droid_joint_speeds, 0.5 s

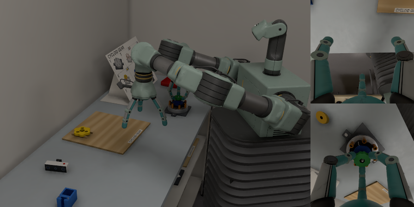R joints 110 -8 100 132 55 86 -42, 278 -439 79, 0 0 -100, 24 97 0, 37, tips 0 -26 146, 23 13 146, -24 13 146. L joints 116 17 -99 75 -105 117 -72, 540 73 231, 0 0 -100, 0 -100 0, 142, tips 0 82 147, 71 -41 147, -71 -41 147. Torso joints 304. Base. Camera 721 1244 842, -17 -89 -42, -98 17 3

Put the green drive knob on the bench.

[-0.06, 0.16, -0.15, -0.44, -0.21, 0.25, 0.60, 0.84, 0.000, 0.000, 0.000, 0.000, 0.000, 0.000, 0.000, 0.000, 0.000, 0.00, 0.00, 0.00, -0.01, 0.00, 0.00, 0.00, 0.00, 0.000, 0.000, 0.000, 0.000, 0.000, 0.000, 0.000, 0.000, 0.000, 0.000, 0.000, 0.000, 0.000]
